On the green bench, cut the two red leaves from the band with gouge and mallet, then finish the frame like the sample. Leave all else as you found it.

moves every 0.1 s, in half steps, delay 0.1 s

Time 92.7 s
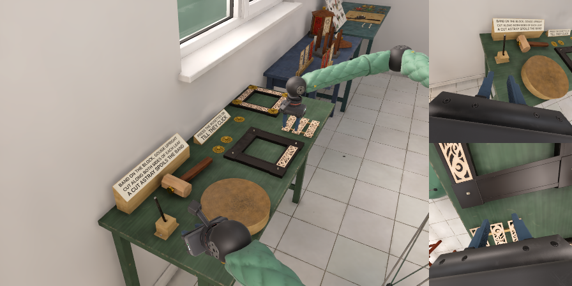C535 R591714595500600500414500552048e716637616 L482674401456561566583500556030e583628265

R526508603
R522518581
R512518549
R507510523
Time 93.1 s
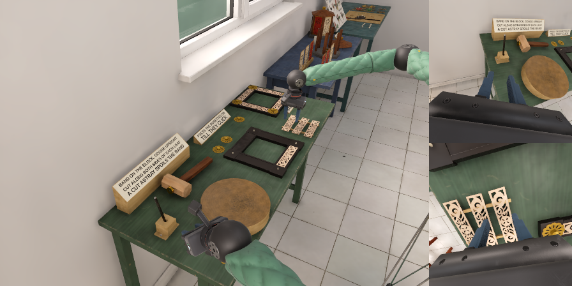C535 R596717615500600500414500552048e721638616 L482674401456561566583500556030e583628265

R504504507 L502496499
hold
hold
hold
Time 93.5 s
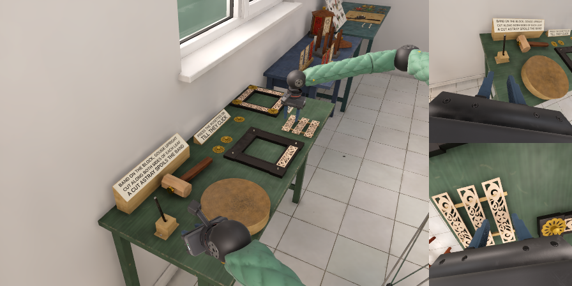C535 R596718617500600500414500552048e721638616 L482674402456561566583500556030e583628265

R502498499
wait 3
R502504501500496500500
R502512501500494500500
R502522501500494500500
R502524501500494500500
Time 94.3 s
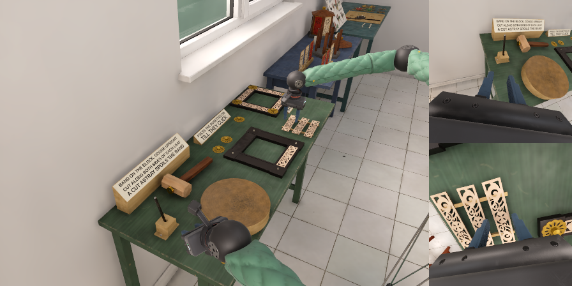C535 R596720617500600500413500550048e720639616 L482674401456561566583500556030e583628265

R502518501
R502508501
hold
hold
